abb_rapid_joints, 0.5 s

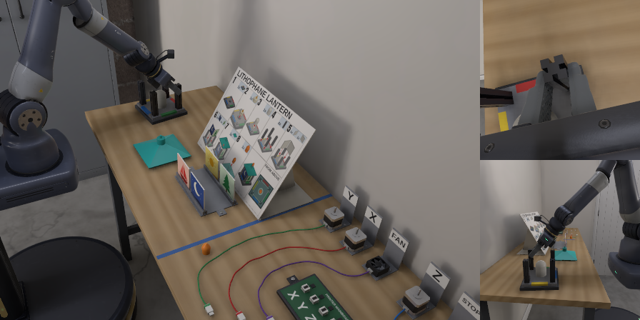R joints -18 34 100 -44 10 52, 584 144 103, 64 8 -77, 13 -99 0, 19. Torso joints 474. Base. Camera 71 -1211 850, 41 69 -59, 88 -48 5
MoveAbsJ [-18.1,33.8,99.6,-44.4,9.7,52.4], vmax, fine, tool0;
g_MoveTo 19.4;
Set_torso [473.6];
Set_base [0.0,0.0,0.0];

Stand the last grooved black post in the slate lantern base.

MoveAbsJ [-18.1,34.5,99.9,-48.9,9.0,56.9], vmax, fine, tool0;
g_MoveTo 34.4;
Set_base [-0.1,0.1,0.0];
